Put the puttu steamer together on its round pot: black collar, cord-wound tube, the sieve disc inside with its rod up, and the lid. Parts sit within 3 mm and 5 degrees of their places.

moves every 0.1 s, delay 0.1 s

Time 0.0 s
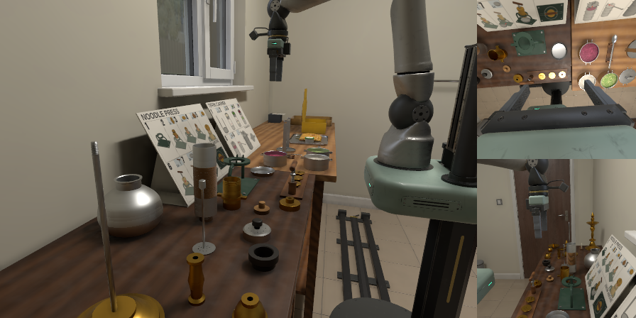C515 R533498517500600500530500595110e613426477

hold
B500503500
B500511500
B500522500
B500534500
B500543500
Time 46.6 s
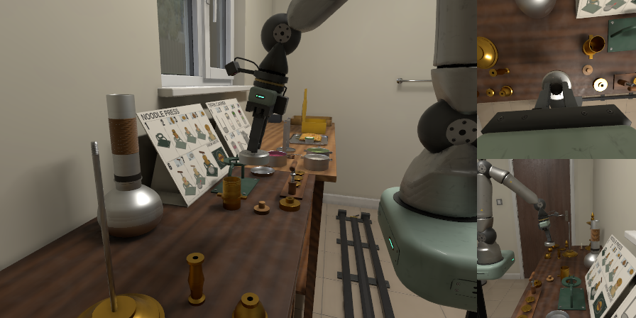C515 R508535407480598506530500595022e593426395

R469456503
R463462504
R458467505
R454471505
R452474505
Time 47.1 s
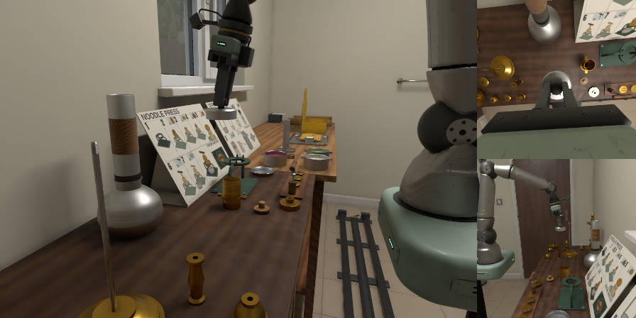C515 R487510410480598506530500595022e587427397

R452476505
R451476505
R451476506
R451477505
R450479505
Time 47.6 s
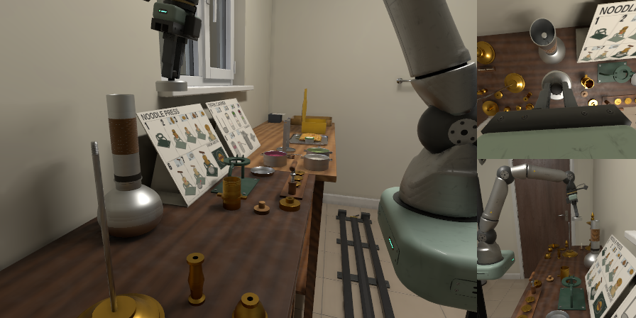C515 R463498413481598506530500595022e565434403

R449482505
R452490505
R458499505
R472509504
R486515501
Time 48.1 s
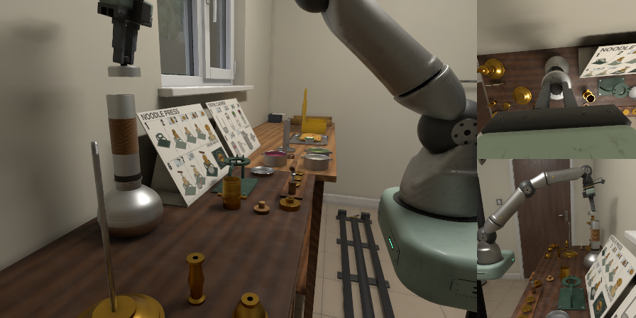C515 R436491416481598506530500595022e537454405

R496509500
hold
hold
hold
R500507500
R500514500
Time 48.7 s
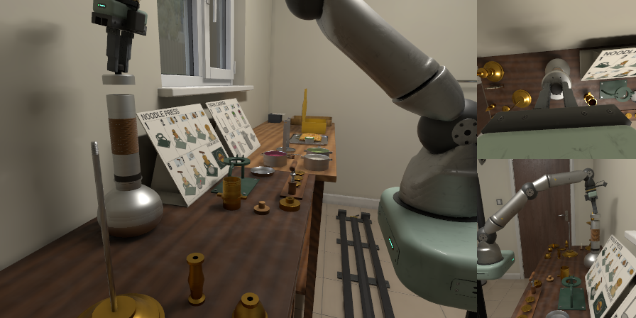C515 R434495416480598506530500595022e533457406

R500514500
R500510500
R500509500
R500510500
R500510500
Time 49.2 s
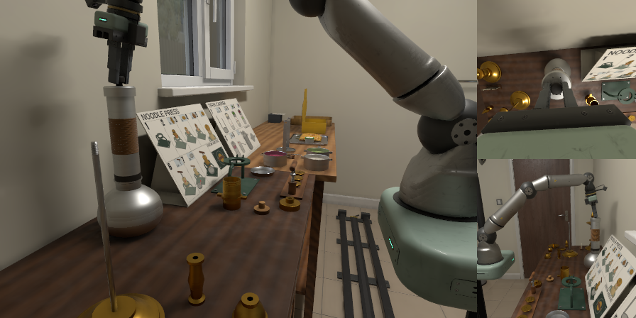C515 R434501417480598506530500595022e535456406

R500508500
R500504500
hold
hold
R500502500500500500524
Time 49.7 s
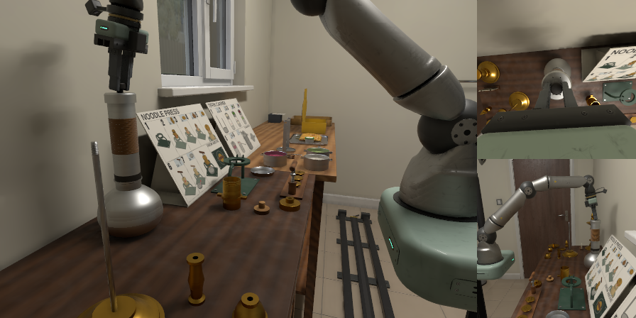C515 R434504417480598506530500595022e535455406

hold
hold
hold
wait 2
R500489500
R502479500
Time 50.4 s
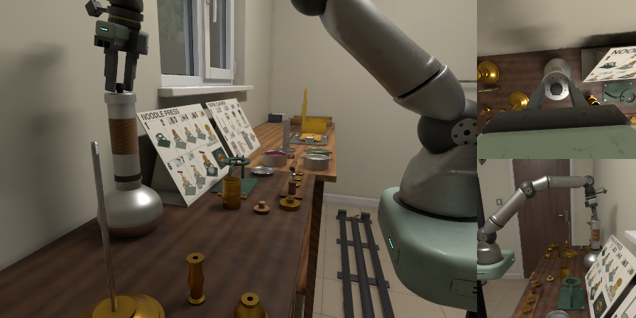C515 R434505417480598506530500595046e535455406

R510475499
R520475498
R534479496
R545485495e548461501
R548489495
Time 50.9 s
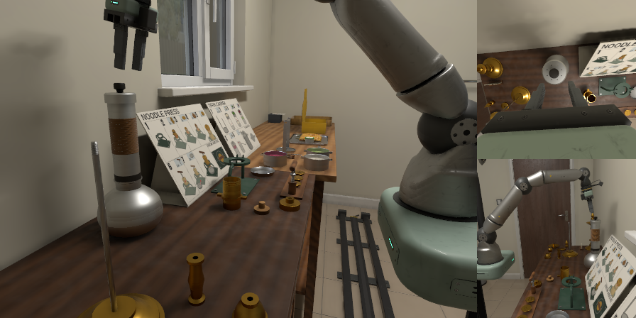C515 R440493416480598506530500595046e544447405

R543492495
R532495495
R522496497
R511498499
hold
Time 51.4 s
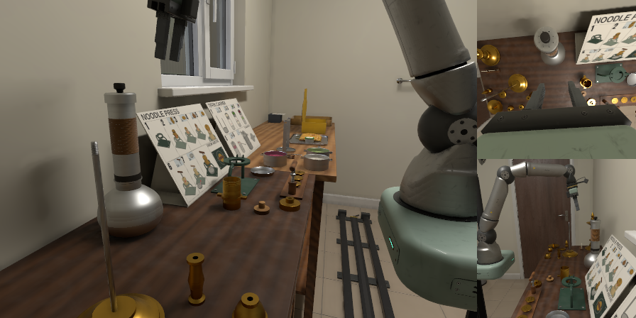C515 R462489413479598506530500595046e565434403

hold
hold
hold
hold
hold
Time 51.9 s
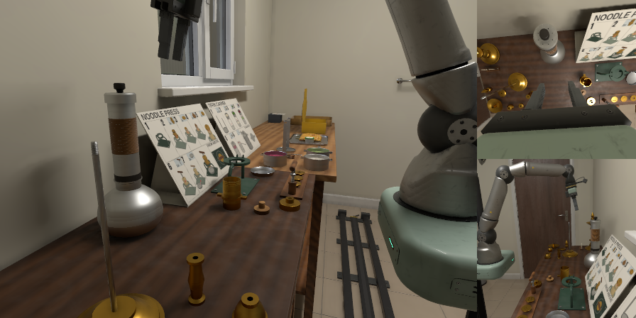C515 R464488412480598506530500595046e566433403

hold
hold
hold
hold
hold
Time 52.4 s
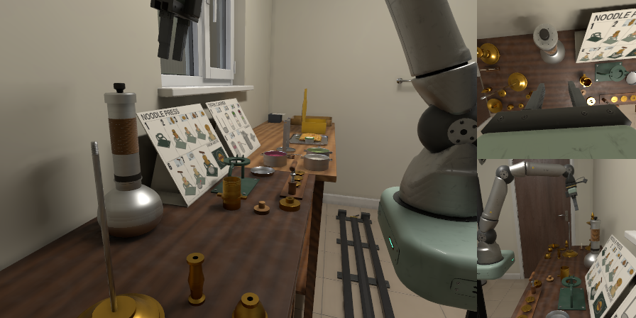C515 R464488412480598506530500595046e566433403

done
